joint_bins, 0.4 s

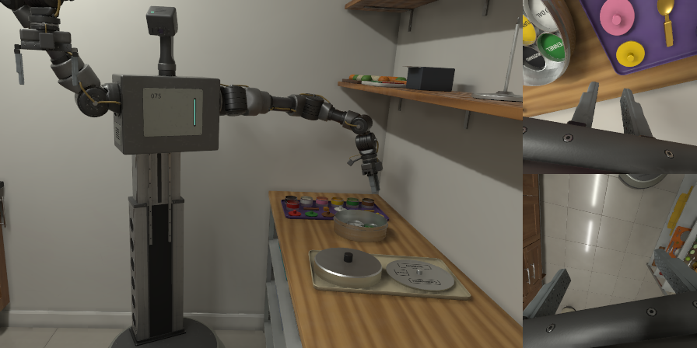R joints -5 147 26 108 -80 57 130, 377 -399 567, 0 0 -100, 0 100 0, 110. L joints 109 97 -125 62 -56 7 87, 301 842 143, 28 14 -95, -47 88 0, 30. Torso joints 848. Base. Camera 1596 -449 624, -85 47 -24, 48 88 5

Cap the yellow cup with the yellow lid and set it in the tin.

129 128 128 128 128 128 128 255 101 107 81 108 192 157 194 69 128 128 128 128
